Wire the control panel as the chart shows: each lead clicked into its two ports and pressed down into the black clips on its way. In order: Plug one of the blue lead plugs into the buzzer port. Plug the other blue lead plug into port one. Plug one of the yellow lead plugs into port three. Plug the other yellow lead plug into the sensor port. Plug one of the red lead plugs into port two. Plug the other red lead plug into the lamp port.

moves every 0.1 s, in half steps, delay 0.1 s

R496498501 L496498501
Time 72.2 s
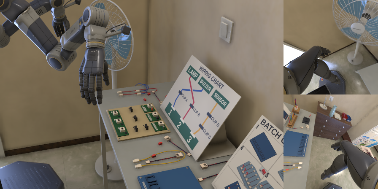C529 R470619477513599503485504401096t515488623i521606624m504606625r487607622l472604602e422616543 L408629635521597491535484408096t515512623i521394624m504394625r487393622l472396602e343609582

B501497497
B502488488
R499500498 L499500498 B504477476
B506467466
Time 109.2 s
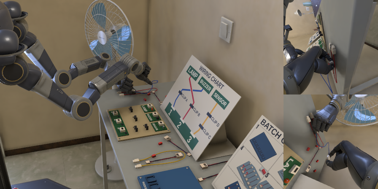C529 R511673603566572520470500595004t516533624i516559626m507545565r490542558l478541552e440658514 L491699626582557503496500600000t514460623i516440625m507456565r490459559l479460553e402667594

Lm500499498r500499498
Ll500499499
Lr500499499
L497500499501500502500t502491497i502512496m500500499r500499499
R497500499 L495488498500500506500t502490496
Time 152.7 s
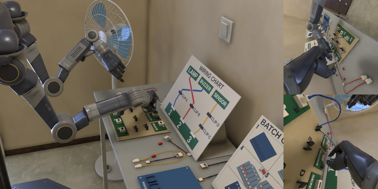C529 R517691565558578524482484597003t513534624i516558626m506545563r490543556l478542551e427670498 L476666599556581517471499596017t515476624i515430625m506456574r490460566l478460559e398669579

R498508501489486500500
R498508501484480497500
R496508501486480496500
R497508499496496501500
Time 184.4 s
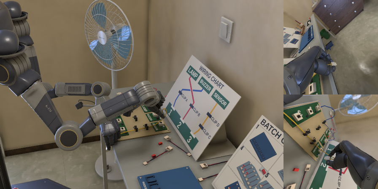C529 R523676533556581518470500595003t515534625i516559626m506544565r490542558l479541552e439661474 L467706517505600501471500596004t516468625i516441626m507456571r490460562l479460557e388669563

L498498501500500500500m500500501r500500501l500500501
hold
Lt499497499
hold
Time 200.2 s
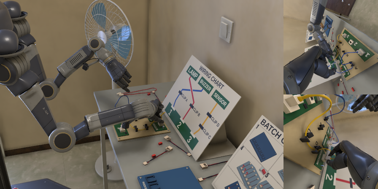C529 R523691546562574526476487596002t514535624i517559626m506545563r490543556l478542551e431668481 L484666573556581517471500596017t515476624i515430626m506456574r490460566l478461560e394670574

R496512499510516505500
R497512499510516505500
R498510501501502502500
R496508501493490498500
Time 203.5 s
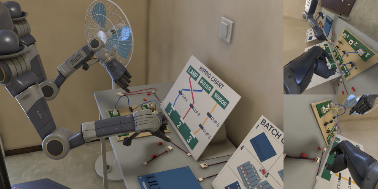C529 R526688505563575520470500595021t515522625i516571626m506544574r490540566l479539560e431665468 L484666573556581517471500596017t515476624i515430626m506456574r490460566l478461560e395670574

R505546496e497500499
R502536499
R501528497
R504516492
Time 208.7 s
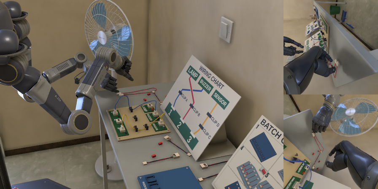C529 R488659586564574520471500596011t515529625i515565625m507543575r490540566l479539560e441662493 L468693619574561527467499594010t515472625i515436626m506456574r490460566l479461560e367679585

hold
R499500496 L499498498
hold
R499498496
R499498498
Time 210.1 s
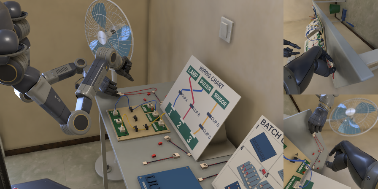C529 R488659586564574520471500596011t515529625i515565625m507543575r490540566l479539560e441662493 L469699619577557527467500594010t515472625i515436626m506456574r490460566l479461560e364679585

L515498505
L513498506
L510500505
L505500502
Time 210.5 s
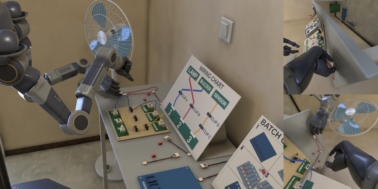C529 R488659586564574520471500596011t515529625i515565625m507543575r490540566l479539560e441662493 L472699620577557527467500594010t515471625i515436626m506456574r490460566l479461560e368679585

L502498499
hold
hold
hold
L498498505
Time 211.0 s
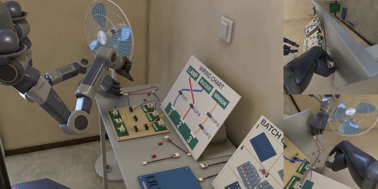C529 R488659586564574520471500596011t515529625i515565625m507543575r490540566l479539560e441662493 L473699620577557527467500594010t515471625i515436626m506456574r490460566l479461560e369679585

L496498514500502500500
L496500518500504500500
L498500518500506500500
L502498512500506500500
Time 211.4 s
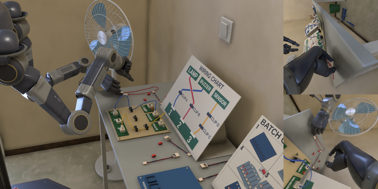C529 R488659586564574520471500596011t515529625i515565625m507543575r490540566l479539560e441662493 L472699623578557526469500595010t515471625i515436626m506456574r490460566l479461560e373678585

L506498506500506500500
L506498500500504500500
hold
L499498498
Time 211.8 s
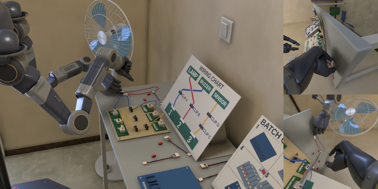C529 R488659586564574520471500596011t515529625i515565625m507543575r490540566l479539560e441662493 L474699625579557523472500596010t515471625i515436626m506456574r490460566l479461560e376677586

hold
hold
L501498497501500502500
L505498496499500504500
L508500497498500507500
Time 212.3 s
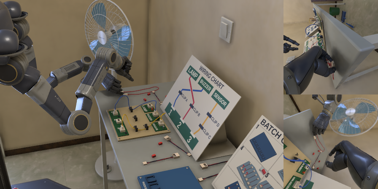C529 R488659586564574520471500596011t515529625i515565625m507543575r490540566l479539560e441662493 L474699624578559523472500596010t515472625i515436626m506456574r490460566l479461560e377677586

L507502502498500507500
L503500501499500504500
hold
Li500499499
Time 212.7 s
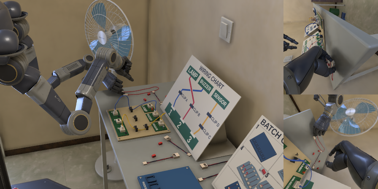C529 R488659586564574520471500596011t515529625i515565625m507543575r490540566l479539560e441662493 L475699624576561522472500596010t514471625i515436626m506456574r490460566l479461560e380677586

hold
Lt501494500i501506500
Lt501494500i501504501
Lt501494500
Lt500494500i501508500
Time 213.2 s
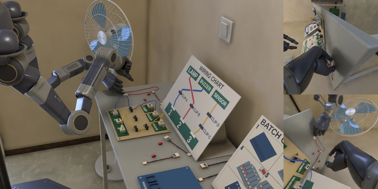C529 R488659586564574520471500596011t515529625i515565625m507543575r490540566l479539560e441662493 L475699624576561522472500596004t515467625i515438626m506456574r490460566l479461560e380677586

Li501508499
Lt500497499i501506498
Lt501492497i502510496m500500498r500500498l500500499
Lt501488495i502513495m500500497r500500497l500500497
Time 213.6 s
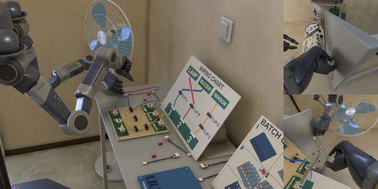C529 R488659586564574520471500596011t515529625i515565625m507543575r490540566l479539560e441662493 L475699624576561522472500596003t515466625i515440626m506456574r490460566l479461559e380677586

Lm500500497l501500497
Lt501487496i502514495m500500497r500500497
Lm500500497r500500497l501499498
Lm500500497l501500498
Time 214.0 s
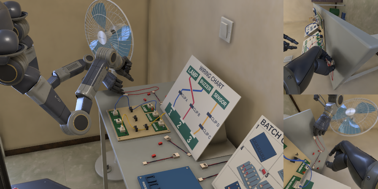C529 R488659586564574520471500596011t515529625i515565625m507543575r490540566l479539560e441662493 L475699624576561522472500596002t515465624i515440626m506456570r490460562l479461556e380677586

Lm500500497r500500497l500500498
R498500501 L497500503t502486496i503515495m500500497l500500498
R495504510 L495490510501498502500t502485495i503516494m500500497r500499497l500500498
R491510522 L495478521499496503500m500500497l500499498e525494500
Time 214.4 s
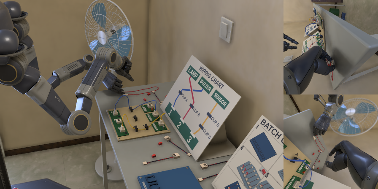C529 R488660587564574520471500596011t515529625i515565625m507543575r490540566l479539560e441662494 L475698625575562523472500596002t515465624i516440626m507456566r490460559l479460554e380677586

R486518539 L493472541499498503500t502487496i502514495m500500497r500499498l500499498
R483528553 L490474555499500504500t502492497i501510497
R481536560501504497500 L488482557498500505500t502493498i501508498m500499499r499499499l500499499
R481542560502506495500 L490488550498500505500r499498500l500499500
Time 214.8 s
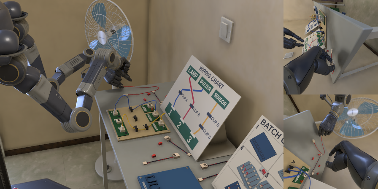C529 R485665598565574519472500596011t515529625i515565625m507543575r490540566l479539560e441662499 L473693636573564522471500596002t515466624i516440626m507456564r490459557l478459552e390674590

R480548558502508493500 L492492543499500504500t501492498i501508498m500500501
R483550555503510490500 L494494536499500504500r500499501
R486556550503508490500 L493496528499500504500
R487562543503506490500 L495496523
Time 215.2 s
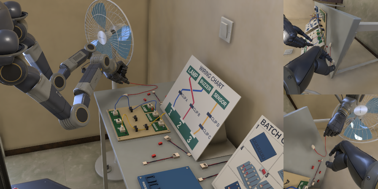C529 R482677610570570515478500598011t515529625i515565625m507543575r490540566l479539560e437663506 L471692644571567521471500596003t516465624i516440626m507456564r490457558l478458552e395671595

R490562533504502488500 L496498514
R496560525504500486500 L498498505
R498552518502500489500 L498498501
R498540513503500490500
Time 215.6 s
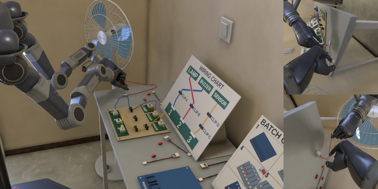C529 R481689617576563515480500598011t515529625i515565625m507543575r490540566l479539560e432665509 L471692647571567522471500596002t516465624i516440626m507456564r490457558l478458552e396670597

R498522507
R498508501
hold
hold
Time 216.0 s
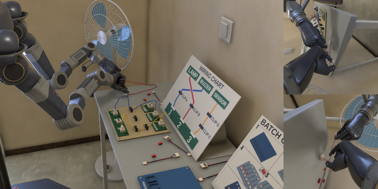C529 R481693618577561516480500598011t515529625i515565625m507543575r490540566l479539560e431666509 L471692647571567522471500596002t516465624i516440626m507456564r490457558l478458552e396670597

hold
R496506495500486500500
R495516491500474500500
R497520491500474500500
R497520492500480500500
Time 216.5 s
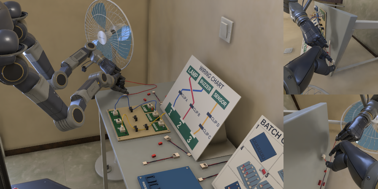C529 R481695617575561525468500595011t515529625i515565625m507543575r490540566l479539560e434665505 L471692647571567522471500596002t516465624i516440626m507456564r490457558l478458552e396670597

R498518494
R499516496
hold
hold
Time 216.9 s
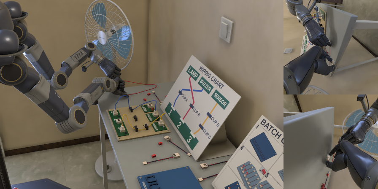C529 R481699617573561530462500592011t515529624i515565625m507543575r490540566l479539560e435665503 L471692647571567522471500596002t516465624i516440626m507456564r490457558l478458552e396670597

hold
R497502499t500506500i500496500
hold
Rt501506500
Rt501505500i501495500
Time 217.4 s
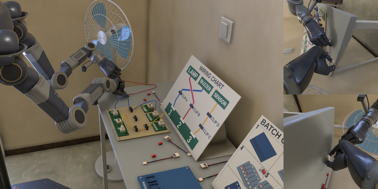C529 R480699617573561530462500592005t514533625i515563626m507543575r490540566l479539560e435665503 L471692647571567522471500596002t516465624i516440626m507456564r490457558l478458552e396670597

Rt501505500i501494500
Rt501501500i501496500
Rt501504498i501495498m500500499l500500499
Rt501509497i502491497m500500497r500501498l500500498
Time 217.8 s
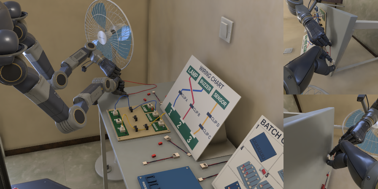C529 R480698617573561530462500592003t515535625i515562626m507543575r490540566l479539560e435665503 L471692647571567522471500596002t516465624i516440626m507456564r490457558l478458552e396670597

Rt501512496i502488496r500500497l501500497
Ri502488496m500500497
Ri502487496m500500497r500500497l501501497
Rm500500497r500500497
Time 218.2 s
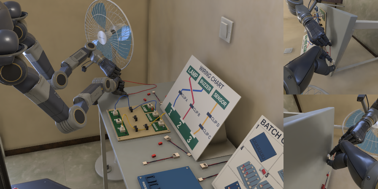C529 R480698617573561530462500592001t515536624i515562626m507544570r490540562l479539556e435665503 L471692647571567522471500596002t516465624i516440626m507456564r490457558l478458552e396670597

Rm500500497l501501498
Rm500500497r500500497l500500498
hold
R496496495m500500497r500501497l500500498 L497494497
R494484494 L492484496501500497500
R480472490499502504500t501509497i502490497m500500497l500501498 L484474491
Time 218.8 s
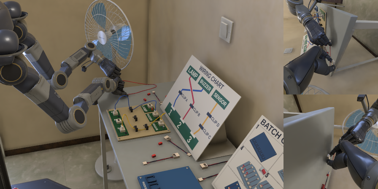C529 R480698617573561530462500592001t515536624i515561626m507544566r491541558l479540553e435665503 L471692647571567522471500596002t516465624i516440626m507456564r490457558l478458552e396670596

R460470482497506510500t501506498i501493498m500501498r499501499 L476466487501500497500
R445474477494508513500t501505499i501494499m500501499l500501500 L471462485501500497500
R438478475495510515500i501494498m500500501r499501501 L469462483501500497500
R436484474495510515500t501507498i501492498 L471466483
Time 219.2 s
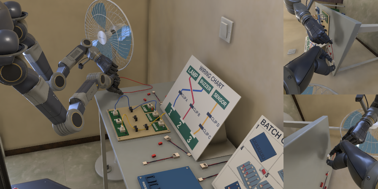C529 R471693613569568525466500594003t515535624i516561626m507545564r490542557l478541552e430669501 L466684644572565523471500596002t516465624i516440626m507456564r490457558l478458552e393672595

R436490474496508512500t501509497i501491497r500501500 L472470482e494502489
R434496475497504510500t501510497i501491497m500501499r500501499 L475476483e496502489
R434502475497502510500t500508497r500501498l500500499 L478480486
R436506476497500510500t500505499i501494499r500500499 L483482487
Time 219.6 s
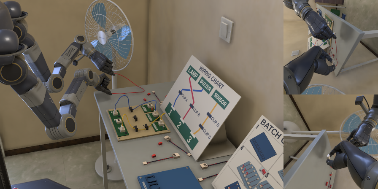C529 R456691607564574520470500596002t515536624i516561625m507545565r490543558l478541552e423672498 L460679641573565523471500596002t516465624i516440626m507456564r490457558l478458552e391673593

R441506478496500508500m500499501r500499501l500500501 L483486487
R448506480496500506500m500499502 L485488488
R455506482498500505500 L488490491
R470504487t501506498r500500501 L491494493
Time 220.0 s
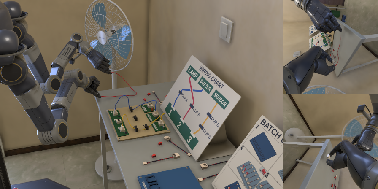C529 R444693603560578518470500595003t515535625i516561626m507544565r490542558l478541553e416675496 L457676639573565523471500596002t516465624i516440626m507456564r490457558l478458552e390674592

R487500494
hold
L499498498
hold
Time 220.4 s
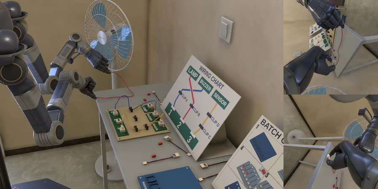C529 R441693602559579518470500596002t515535624i516561626m507544566r490542559l478541553e415676495 L456675638573565523471500596002t516465624i516440626m507456564r490457558l478458552e389674591

R497502499497500510500t501504499i500495498m499500501r500500501l501499501
R497508497493500522500m499500502
R499514498491500529500
R500518500490500533500l500500501
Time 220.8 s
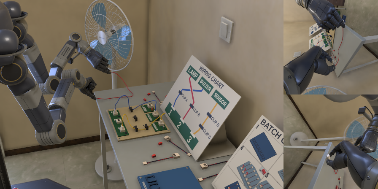C529 R441695601550585515470501596003t515535624i515561626m506544567r490542560l479540554e419674497 L456675638573565523471500596002t516465624i516440626m507456564r490457558l478458552e389674592

R502518499490502533500t500504499i500496499m500500501r500499501
R504520499490502533500t500503499i500497499l500500501
R504524501490500533500m500500502r500499502l501500502
R506526500490500533500m500500502
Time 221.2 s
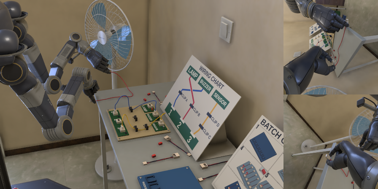C529 R441700601528596508471501596003t515535624i515562626m506544568r490541561l478540555e425671501 L456675638573565523471500596002t516465624i516440626m507456564r490457558l478458552e389674591

R506524500492500531500t500503500m500500502r500500502
R506522500492500526500i500497500m500500502l500499501
R502518499496500518500t500502500i500498500e518488509
R500508500499500509500r500500501
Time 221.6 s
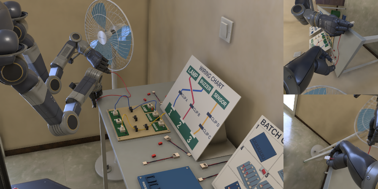C529 R441706601507600501471501596003t515535625i515562626m506544570r490541563l479540557e429668504 L456675638573565523471500596002t516465624i516440626m507456564r490457558l478458552e389674591

Rt500504499i500496499m500500501l500500501
hold
hold
Rt501507498i501493498l501500500
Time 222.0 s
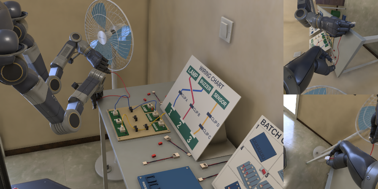C529 R441706602504600501471500596003t515535625i515562626m506544571r490541563l478539558e429668504 L456675638573565523471500596002t516465624i516440626m507456564r490457558l478458552e389674591

R499496498501500497500t501508498i501492498m500500498r500500498l501501498
R494478496505500490500m500500497r500500497 L499496498501500497500
R490458495505500479500t501508498i501492498m500500497l500500498 L499492498
R488440496508500469500t501509497i502491497m500500497r500500497l500500498 L497484497499500498500
